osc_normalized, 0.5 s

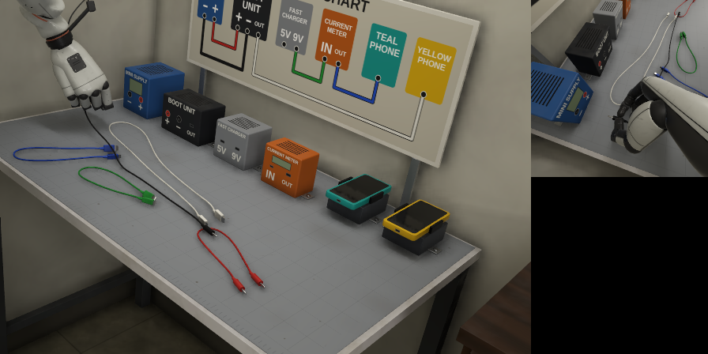R 507 592 51, 31 51 -80, 33 -85 -41, 0, tips 25 54 155, 26 80 157, 9 64 91, -15 61 80, -31 59 73. Base. Camera 128 -1012 674, 45 78 -44, 89 -44 14

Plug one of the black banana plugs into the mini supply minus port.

[0.000, 0.000, 0.000, 0.000, 0.000, 0.000, 1.00, 0.000, 0.000, 0.000, 0.000, 0.000, 0.000, 0.000, 0.000, 0.000, 0.000, 0.000, 0.000, 0.000, 0.000, 0.000, 0.000, 0.000, 0.000]
